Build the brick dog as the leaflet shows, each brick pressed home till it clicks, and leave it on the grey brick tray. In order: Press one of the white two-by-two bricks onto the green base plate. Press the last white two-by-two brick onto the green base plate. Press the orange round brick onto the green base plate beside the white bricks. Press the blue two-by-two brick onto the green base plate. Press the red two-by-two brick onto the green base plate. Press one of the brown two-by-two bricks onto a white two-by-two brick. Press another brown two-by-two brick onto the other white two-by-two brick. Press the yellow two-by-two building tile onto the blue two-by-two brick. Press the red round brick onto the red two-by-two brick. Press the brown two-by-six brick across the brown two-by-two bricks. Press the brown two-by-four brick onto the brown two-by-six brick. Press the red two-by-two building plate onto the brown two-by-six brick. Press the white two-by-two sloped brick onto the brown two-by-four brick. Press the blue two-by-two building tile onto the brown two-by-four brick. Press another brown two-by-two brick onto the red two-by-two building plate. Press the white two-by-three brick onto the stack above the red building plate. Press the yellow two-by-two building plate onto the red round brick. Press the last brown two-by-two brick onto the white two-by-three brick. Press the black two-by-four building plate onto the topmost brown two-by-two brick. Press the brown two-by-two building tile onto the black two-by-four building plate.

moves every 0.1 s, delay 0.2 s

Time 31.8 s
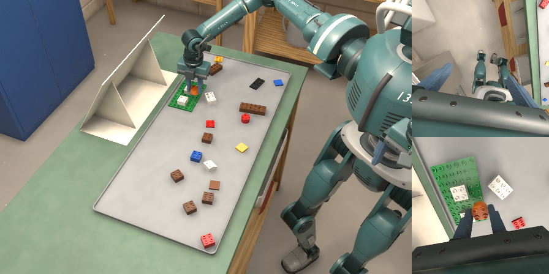C547 R491757541501600500593499465032e554670564 L600674374500600501444499583110e670622346

R500500500
hold
R500501500
R500505499
R500510499
R500512499
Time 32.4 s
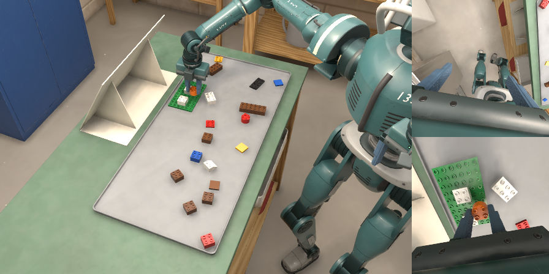C547 R490759542501600500593499464031e553670564 L600674374500600501444499583110e670622346

R500512500
R500509500
R500505500
R500503500
R500503500
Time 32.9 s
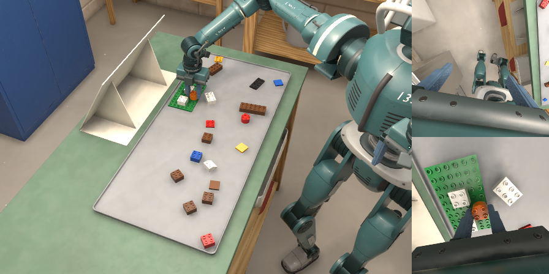C547 R490765541501600500593499464031e551672562 L600674374500600501444499583110e670622346

R500504500
R500506500
R500509500
R500510500
hold
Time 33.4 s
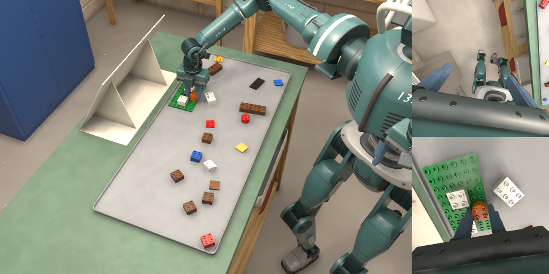C547 R490766541501600500593500464031e550672562 L601674374500600501444499583110e670622346

hold
hold
R500505500
R500501500500500500511
hold
hold
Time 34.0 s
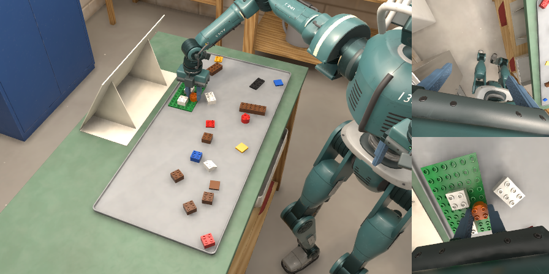C547 R490766541500600500593500464031e550672562 L601674374500600501444499583110e670622346

hold
R500497499
R500488498500499500500
R500479496500497500500
R501479488500491500500
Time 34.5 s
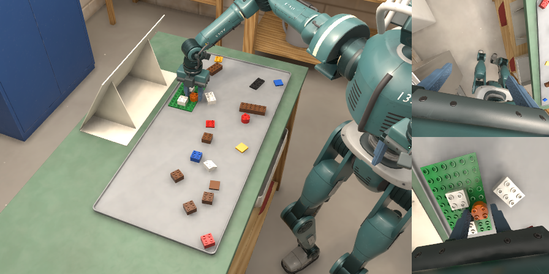C547 R490766541500600500593500464042e550672562 L600674374500600501444499583110e670622346

R501484479500485500500
R501491474500482500500
R501495471500481500500
R501498471500481500500
R501500471500482500500
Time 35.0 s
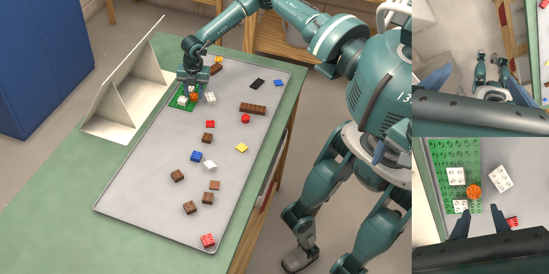C547 R491757532500600500599500486042e552671563 L600674374500600501444499583110e670622346

R502501471500482499500
R501501470500482500500
R501501471500482500500
R502501472500482500500
R502501471500481500500
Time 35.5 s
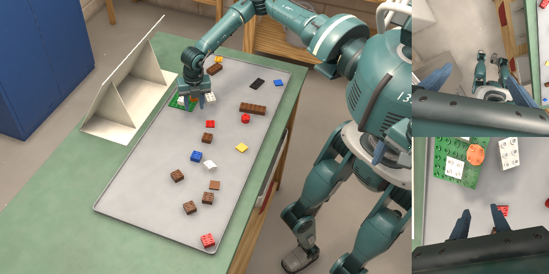C547 R491757516500600501598500521042e547674559 L600674374500600501444499583110e670622346

R501501471500482500500
R501501471500482500500
R501501471500482500500
R501501471500482500500
R501501471499482500500
